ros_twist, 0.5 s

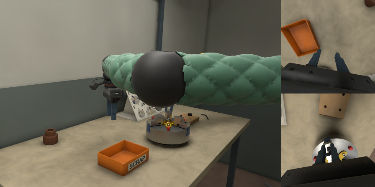R 763 12 127, -1 0 -100, -92 -40 0, 16. L 850 350 152, 0 0 -100, 87 -50 0, 46. Base. Camera 208 1048 451, 57 -80 -21, -81 -59 5

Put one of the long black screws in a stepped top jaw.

right_twist: {linear: {x: 0.005, y: 0.011, z: 0.000}, angular: {x: -0.01, y: 0.00, z: 2.04}}
right_gripper: {position: 0.016}
left_twist: {linear: {x: 0.000, y: 0.000, z: 0.000}, angular: {x: 0.00, y: 0.00, z: 0.00}}
left_gripper: {position: 0.046}
cmd_vel: {linear: {x: 0.000, y: 0.000}, angular: {z: 0.000}}
